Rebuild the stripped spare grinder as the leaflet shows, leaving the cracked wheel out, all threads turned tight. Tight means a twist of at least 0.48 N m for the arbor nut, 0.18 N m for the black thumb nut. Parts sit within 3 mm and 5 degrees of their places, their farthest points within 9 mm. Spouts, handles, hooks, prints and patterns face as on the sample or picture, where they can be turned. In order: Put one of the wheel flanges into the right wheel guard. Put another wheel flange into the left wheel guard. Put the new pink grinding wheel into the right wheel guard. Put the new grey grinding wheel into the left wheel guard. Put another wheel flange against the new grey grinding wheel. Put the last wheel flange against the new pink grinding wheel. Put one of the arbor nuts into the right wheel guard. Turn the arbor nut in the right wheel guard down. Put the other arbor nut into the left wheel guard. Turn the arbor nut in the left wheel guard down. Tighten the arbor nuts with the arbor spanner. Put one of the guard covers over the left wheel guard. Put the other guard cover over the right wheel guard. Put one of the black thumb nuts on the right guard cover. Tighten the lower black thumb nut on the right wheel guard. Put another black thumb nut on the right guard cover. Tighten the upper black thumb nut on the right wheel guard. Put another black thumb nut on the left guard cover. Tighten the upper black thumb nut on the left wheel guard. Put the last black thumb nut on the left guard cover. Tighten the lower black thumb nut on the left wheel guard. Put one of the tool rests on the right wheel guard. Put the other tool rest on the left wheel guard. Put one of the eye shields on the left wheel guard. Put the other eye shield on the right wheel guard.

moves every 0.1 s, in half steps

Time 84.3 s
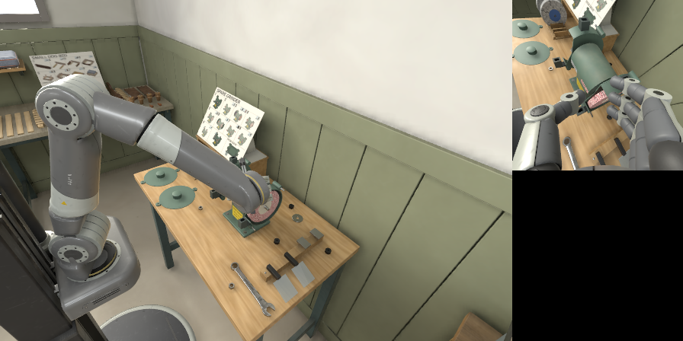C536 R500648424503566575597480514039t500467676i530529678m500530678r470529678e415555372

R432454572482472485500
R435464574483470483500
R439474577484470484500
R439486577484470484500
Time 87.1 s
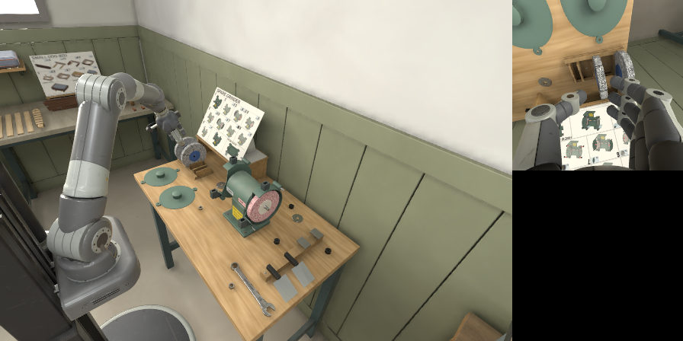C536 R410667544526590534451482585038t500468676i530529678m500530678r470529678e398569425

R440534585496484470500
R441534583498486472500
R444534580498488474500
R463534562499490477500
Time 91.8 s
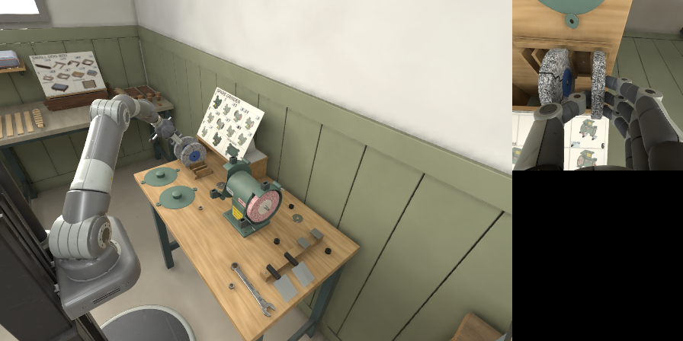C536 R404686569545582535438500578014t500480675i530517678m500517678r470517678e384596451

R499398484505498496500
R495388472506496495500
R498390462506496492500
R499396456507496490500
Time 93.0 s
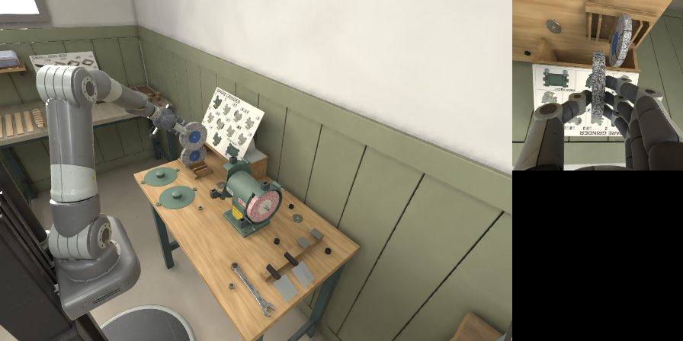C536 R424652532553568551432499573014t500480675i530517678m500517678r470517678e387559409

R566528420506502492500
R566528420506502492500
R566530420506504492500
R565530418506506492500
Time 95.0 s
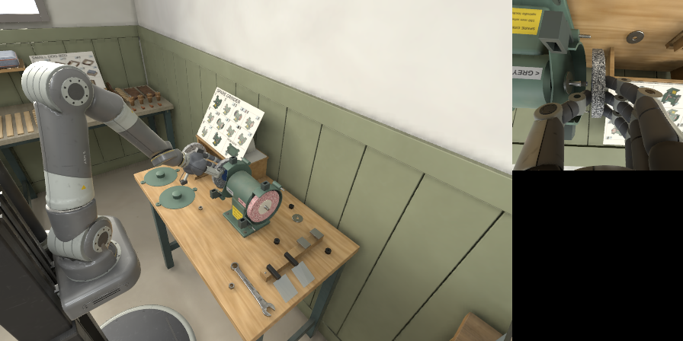C536 R467670483565557550438500579014t500480675i530517678m500517678r470517678e394554392

hold
hold
R501494496
R500492493
R502492490
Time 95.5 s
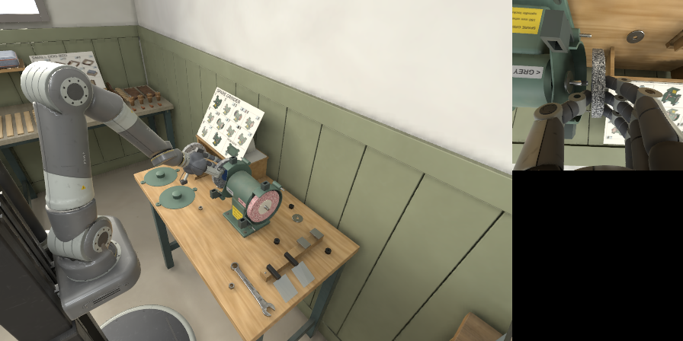C536 R467670483565557550438500579014t500480675i530517678m500517678r470517678e394554392

R505494489
R507496490
R504496491
R506496487
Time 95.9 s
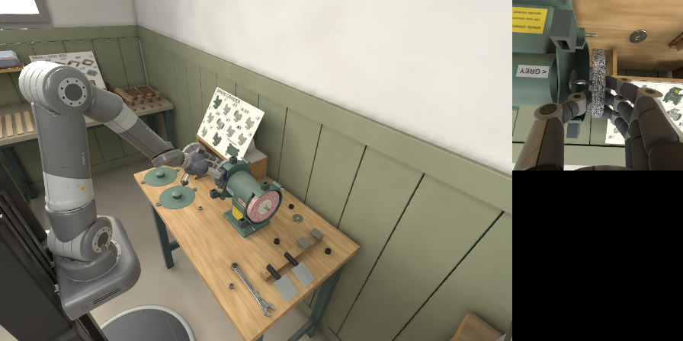C536 R468669481565557550438500579014t500480675i530517678m500517678r470517678e394553390

R508496486
hold
R501494496
hold
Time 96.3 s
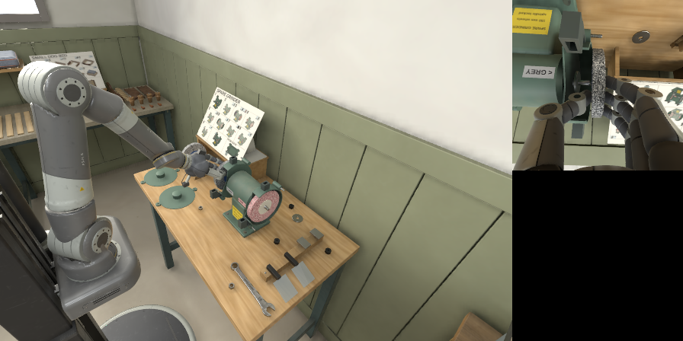C536 R469670479565557550438500579014t500480675i530517677m500517678r470517678e394553389

hold
R503496492
R508496489
R509494487
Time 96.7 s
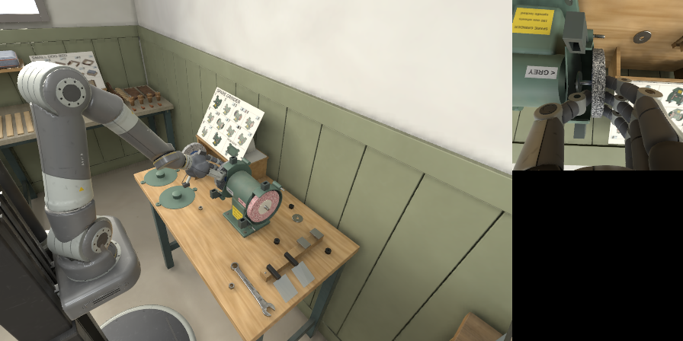C536 R470670478565557550438500579014t500480675i530517677m500517678r470517678e395553389

R506494487
R504496491
Rr500483492
hold
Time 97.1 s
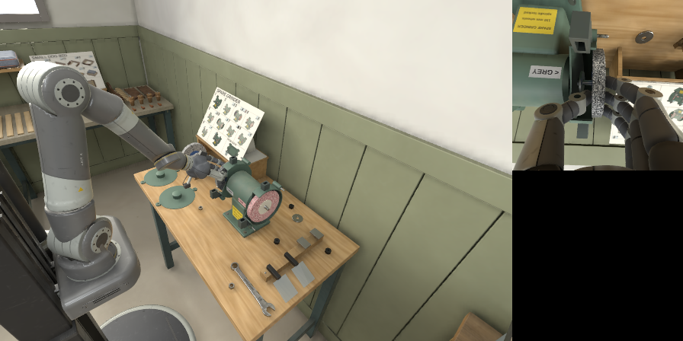C536 R471669477565557550438501579013t500480675i530517678m500517678r470518678e395553388

hold
R502498494502500501500t500514495i500493498m500491497r500491497
R501496496t500501500i500499500m500499500r500500501
R501496496t500498500i500501500m500501500r500502500
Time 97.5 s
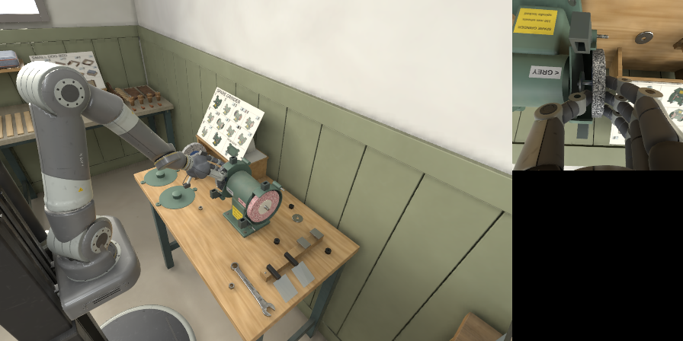C536 R471670477564558550438500579015t500480676i530518678m500518678r470519679e395553388

R498496496t500497500i500502500m500503500r500502500
Rt500496499i500503499m500503499r500503499
R495498497i500503499m500503499
R482488487t500496500
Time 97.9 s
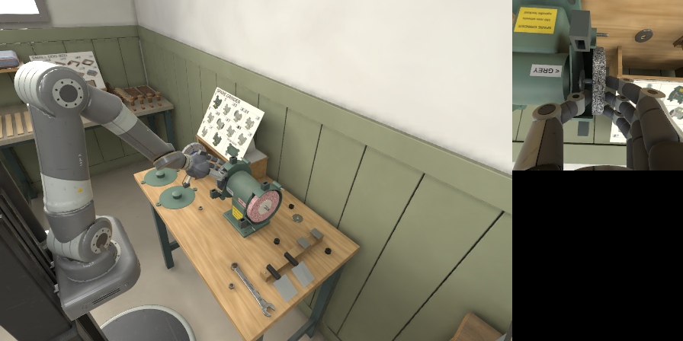C536 R471668477565557551439500579020t500478675i530521677m500521678r470522678e394553387

R470478476t500496500i500502500
R466472476501506498500t500498501r500502500
R466474486500514497500i500501501r500501500
R462486512500524497500m500501501
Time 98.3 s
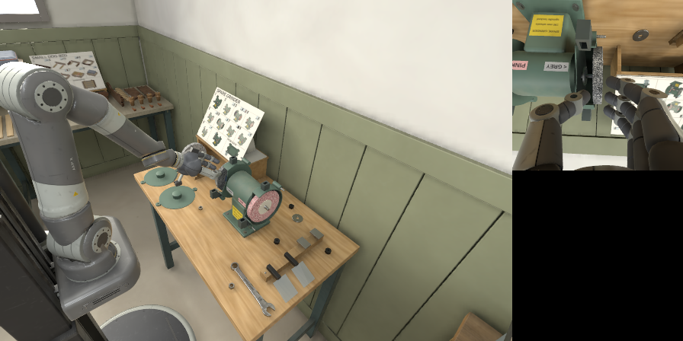C536 R464663472568556548442500582025t500474676i530522677m500523678r470523678e391551378

R460494533501534496500m500501500
R460504550501538496500
R467512557501538496500
R495530555500538493500
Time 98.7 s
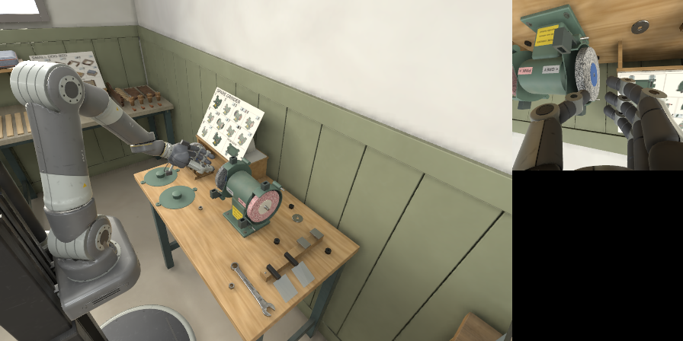C536 R456663481580553528466501594026t500474676i530523678m500523678r470523678e390554395

R524546553500538493500e493552635
R543554550502538494500
R548552539502536494500
R549544525502536494500
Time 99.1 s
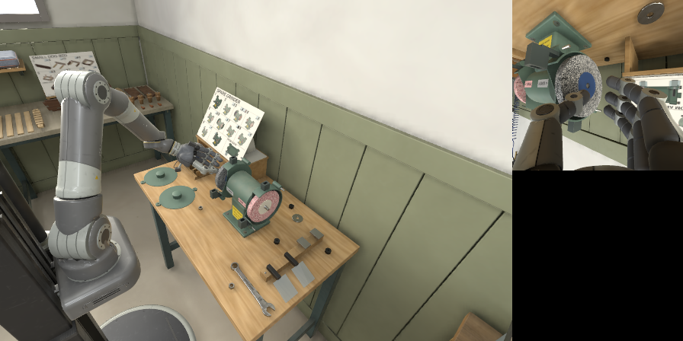C536 R464673491587549503495501600026t500474676i530523678m500523678r470523678e390567423

R542534513503534495500
R531518495502520497500
R524504480
R521498471
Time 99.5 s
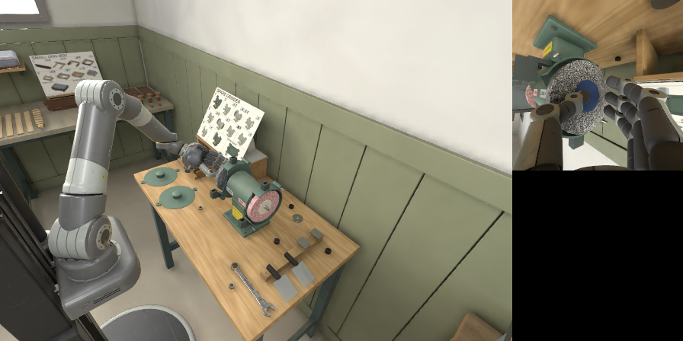C536 R471678491588547490512500599025t500475676i530523678m500524678r470523678e392575432

R522498472
R527498472t500496501
R528498471t500493502
R521500478t500492503
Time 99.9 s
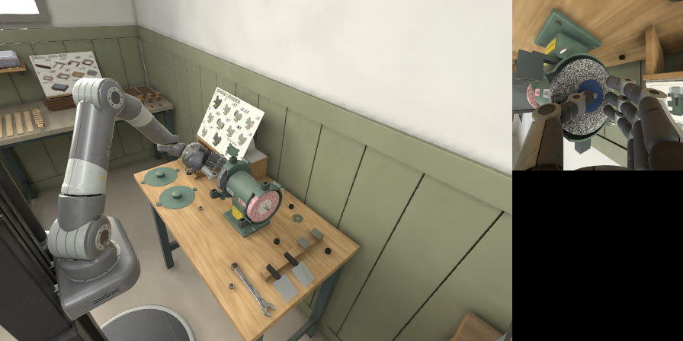C536 R474678487588547490511500599019t500481673i530523678m500524678r470523678e393572430

R518500485t500489504
Rt500487505
Rt500486504
R509500491t500486504
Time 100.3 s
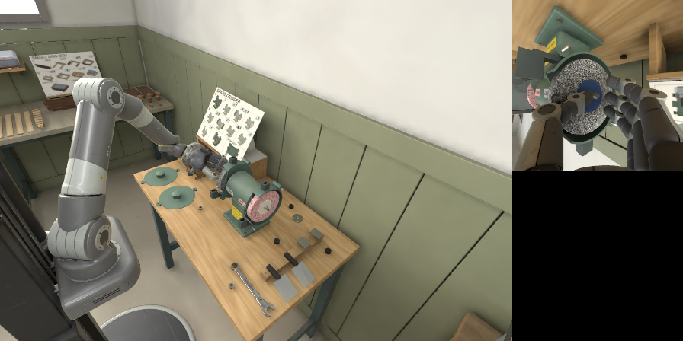C536 R475678486588547490511500599021t500479674i530523678m500524678r470523678e393572429

R507500493t500485504
R497496498t500484504
R482490502t500484504
R458476504499500502500t500485504
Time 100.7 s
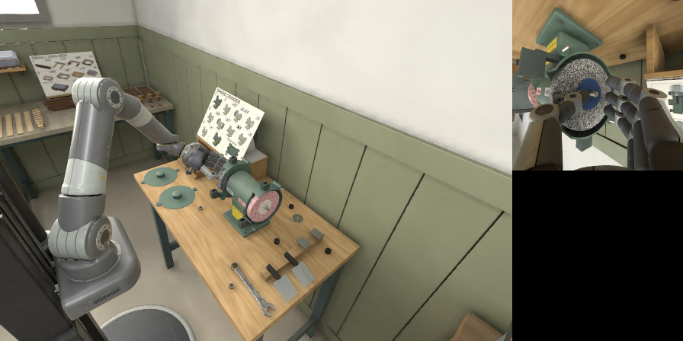C536 R472677487588547490512500599030t500470677i530523678m500524678r470523678e392572429

R442464503
R450456484498498506500t500499500
R469456461496500509500t500508498
R487470466t500510497
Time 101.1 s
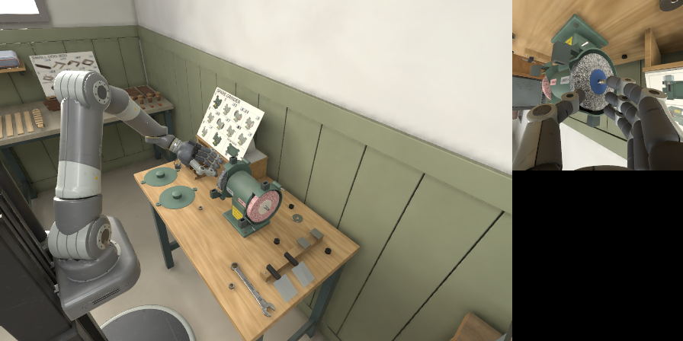C536 R463667482585551489511502599033t500467678i530523678m500524678r470523678e389565420

hold
R499502502t500505499
hold
Rt500501500i500501500r500501500
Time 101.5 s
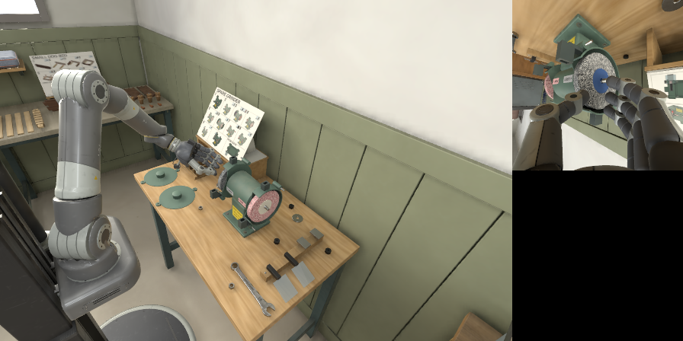C536 R462667481585551489511503599026t500474676i530523678m500524678r470523678e389564418

Rt500491503i500515504m500510503r500515503
Rt500469507i500547504m500531506r500547504
Rt500448504i500577493m500553504r500576493
Rt500443498i500583478m500555498r500583478
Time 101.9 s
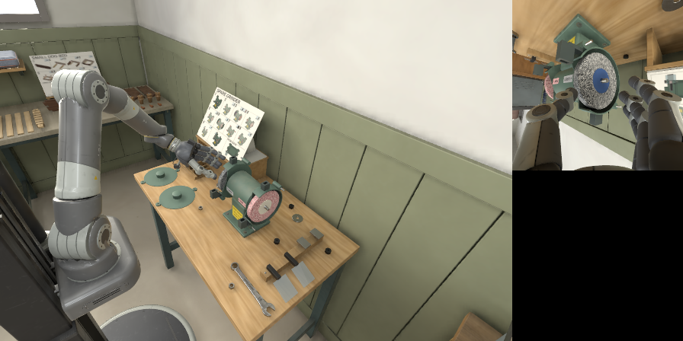C536 R462667481585551489511503599096t500441683i530579681m500561684r470578681e389564418

Rt500459494i500560475m500540494r500560475
Rt500477494r500527485
Rt500487495i500512490r500512490
hold
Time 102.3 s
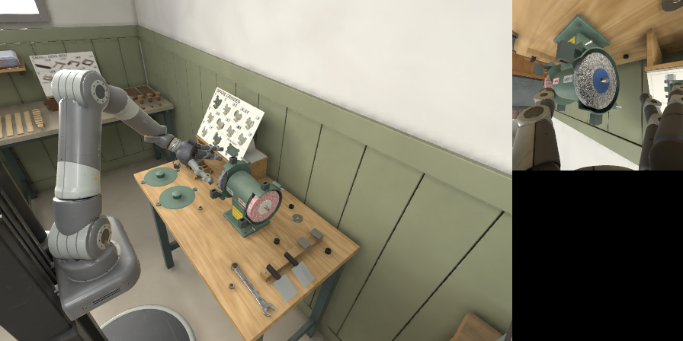C536 R462667481585551489511503599152t500409677i530623659m500589678r470621660e389564418

R501496496t500501499m500497500
R495476469497500505500t500511500m500488500
R489456439495500511500t500511500
R487442418495500514500t500510499m500490499
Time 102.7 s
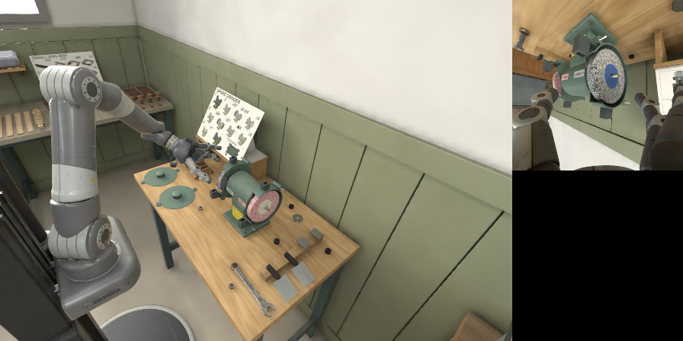C536 R461661472583555488511506599137t500418677i530625657m500578679r470625657e389560410

R489438411495500514500t500508499m500490499
R489438411496502512500t500507499m500489499
R489442414496502512500t500506500m500488500
R490452427496502509500t500507499m500487500
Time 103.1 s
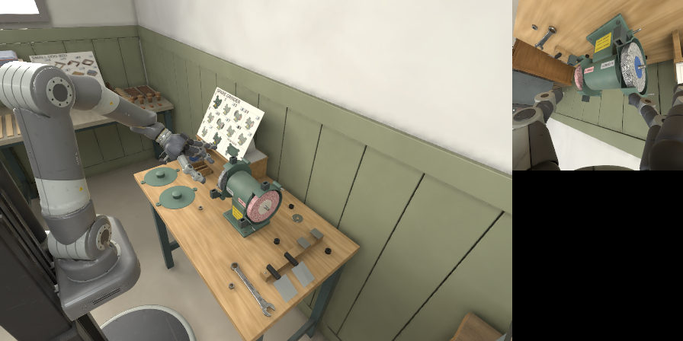C536 R458648454577562487509509599116t500426676i530625657m500566678r470625656e389552384

R494464447498504506500t500507500m500487501
R497480473t500508500m500487500
Rt500508500m500488500
Rt500509500m500488496
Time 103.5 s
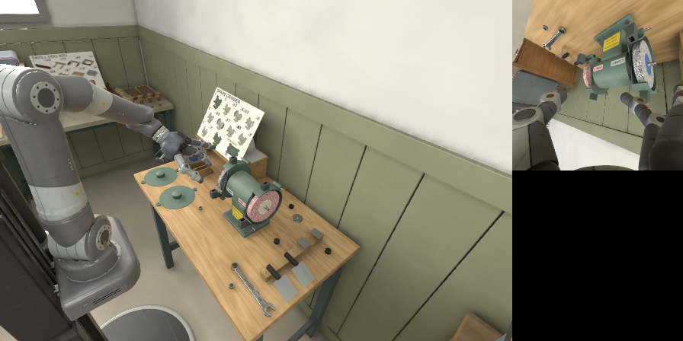C536 R458644448576564486510509599093t500434676i530625657m500551678r470625656e389551374

Rt500509500m500488491
R501500498t500510500m500487485
Rt500510500m500495493
Rt500510500m500496493
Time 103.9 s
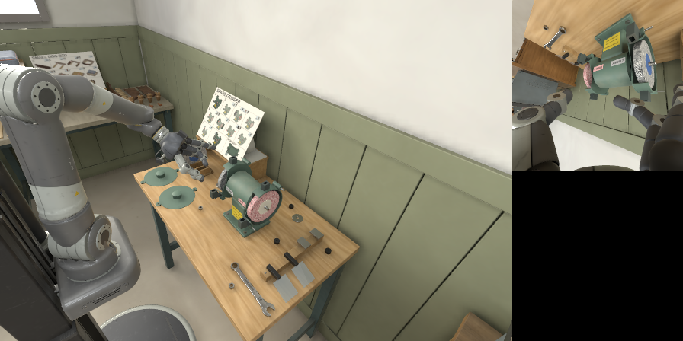C536 R458644448576564486511510599070t500444676i530625657m500537666r470625656e389551374

Rt500510498m500498496
Rt500511491m500498495
R500502500t500512487
Rt500511486m500501500
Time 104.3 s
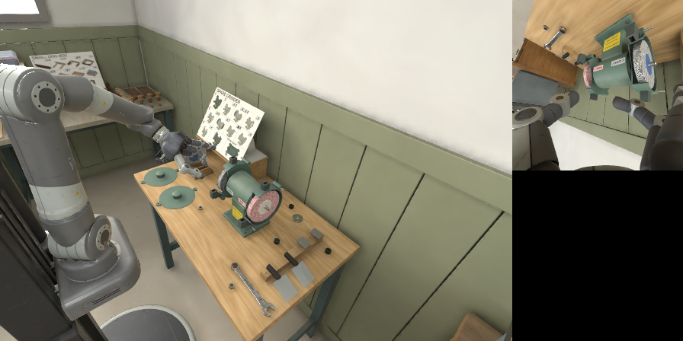C536 R458645448576564486511510599054t500458667i530625657m500535661r470625656e389551374

Rt500510497i500498502m500492498r500498502
Rt500498502i500500501m500501500r500500501
Rt500499499m500501500
R497502505502502501500t500499495
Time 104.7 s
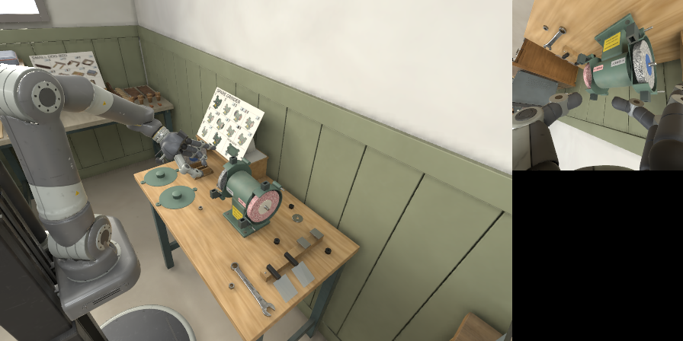C536 R458645448576564486511510599049t500462664i530624658m500534661r470625657e389551374

R492504514502506504500t500501494
R489516529504512508500i500502498
R488536548511518512500
R487548560515524513500
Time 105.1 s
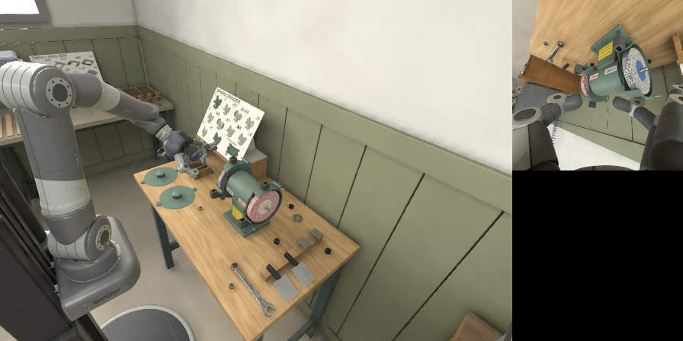C536 R455650456569570481521505598049t500463659i530623659m500535661r470624657e390552383

R487548560516528512500
R488544552517530510500
R489540546520530507500
R492536543519530504500
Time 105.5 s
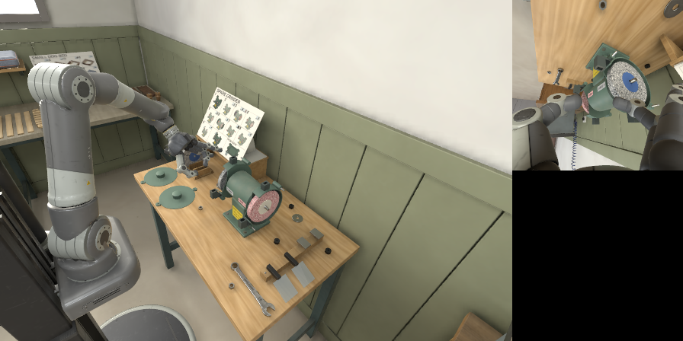C536 R452660468560576476544494590049t500463659i530623659m500535661r470624657e391556400

R491534540519532504500
R492532536519532504500
R491530533519530501500
R493528531517530500500
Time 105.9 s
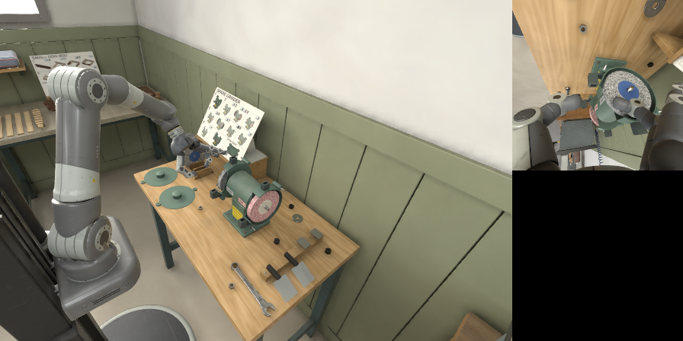C536 R450667476553580472565483575049t500463659i530623659m500535661r470624657e392561411

R494526530518530498500
R495524528518532498500
R495524528517532497500
R495524528518532495500
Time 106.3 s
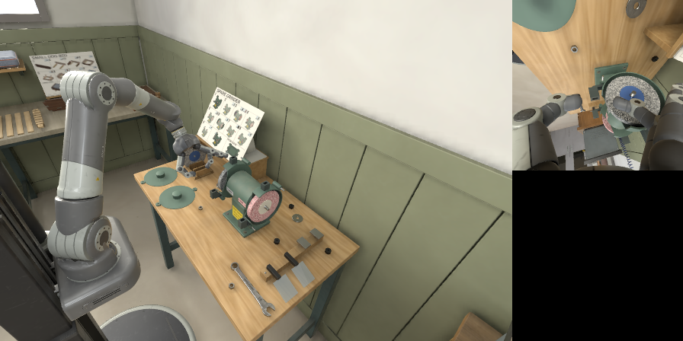C536 R448673482547583470580473553049t500463659i530623659m500535661r470624657e393565419

R495524528518530495500
R495522524518530495500
R495522524516532494500
R497520525516532494500
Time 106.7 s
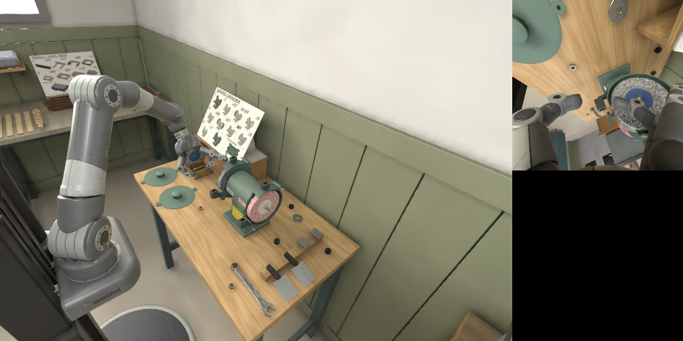C536 R447678488543585470589464528049t500463659i530623659m500535661r470624657e394569426

R497520525516532494500
R497520522516530492500
R497522522516530492500
R498520523516532492500
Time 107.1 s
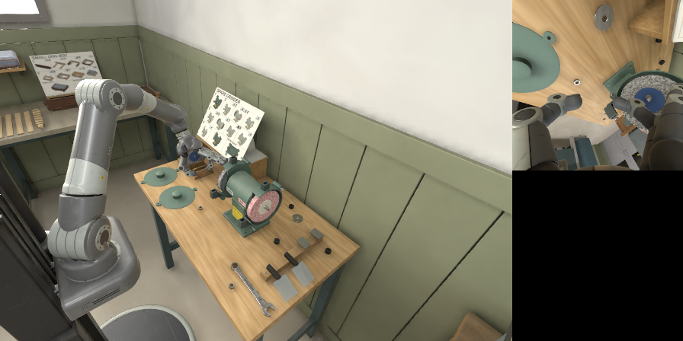C536 R447683493541586470590457501049t500463659i530623659m500535661r470624657e393574431

R501518520516532492500
R501520520516530492500
R498520520516530492500
R499520522516532492500
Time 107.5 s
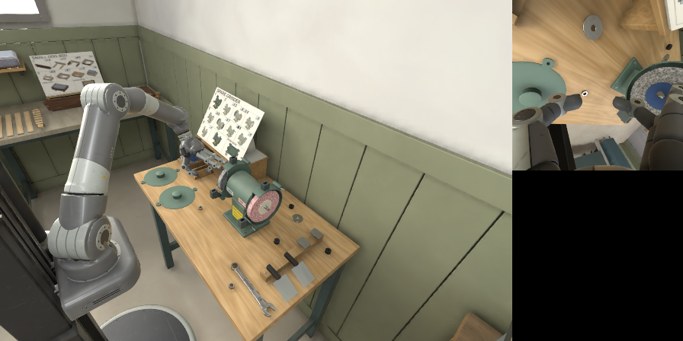C536 R446687498540587470584453474049t500463659i530623659m500535661r470624657e393578436

R502518521516532492500
R502518518516532492500
R503518520516530492500
R503520520516530492500
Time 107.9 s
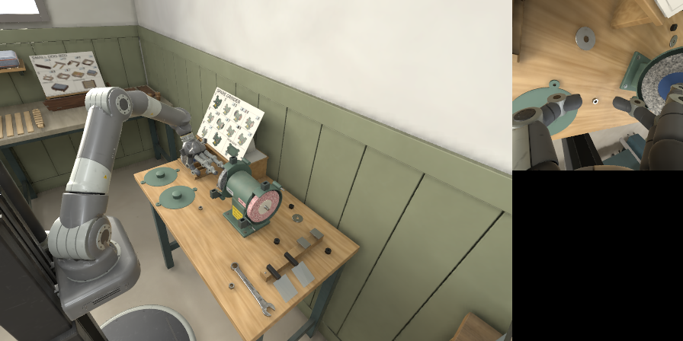C536 R447691502538588471571452449049t500463659i530623659m500535661r470624657e392583441

R505520521515532489500
R506518519515532489500
R509518519517530490500
R510518517516530492500
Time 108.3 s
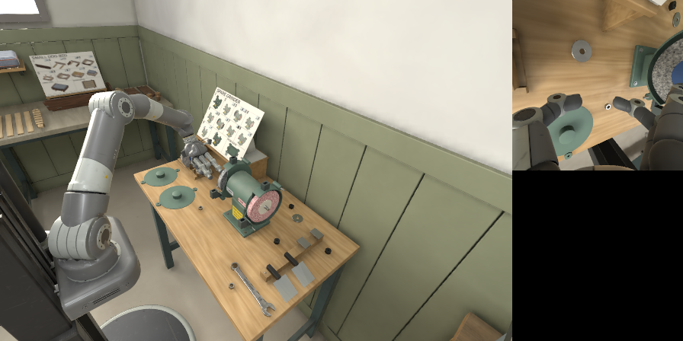C536 R449696507538588472552455428049t500463659i530623659m500535661r470624657e391587445

R513518516514532490500
R516518516515532489500
R517518514515530489500
R518516513517530490500
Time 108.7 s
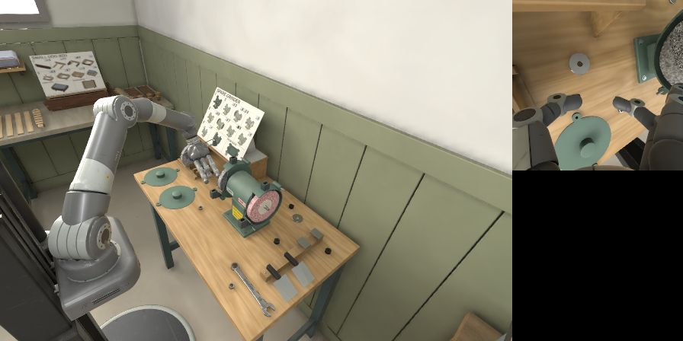C536 R452700510538588472528460413049t500463659i530623659m500535661r470624657e391593448

R520518514517530490500
R522518511517530490500
R523520506514532490500
R522520503514532490500
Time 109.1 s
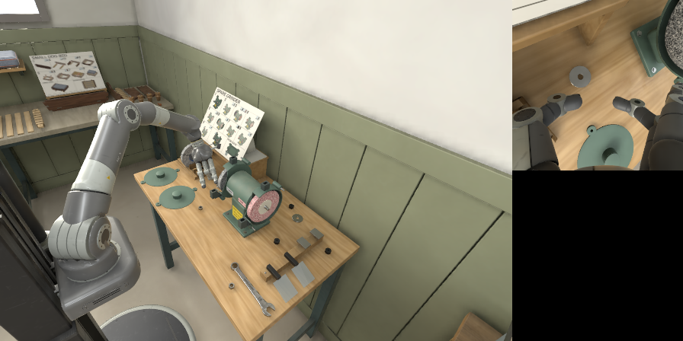C536 R457704512538588473503470405049t500463659i530623659m500535661r470624657e392597451

R526520498517530490500
R525518493517528490500
R525516486515528489500
R523520485511522491500
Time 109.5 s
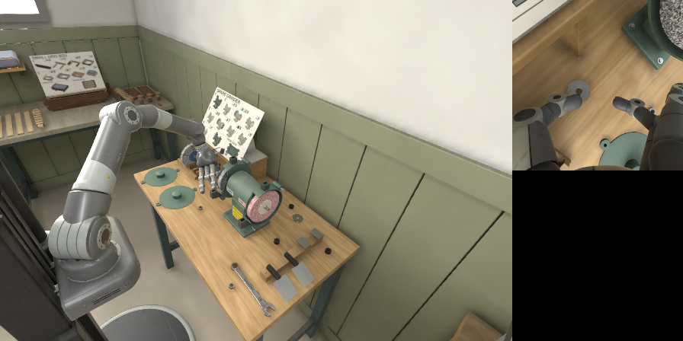C536 R462708511540588475479482404049t500463659i530623659m500535661r470624657e392599453

R522524486507512497500
R515522489503504500500
hold
hold
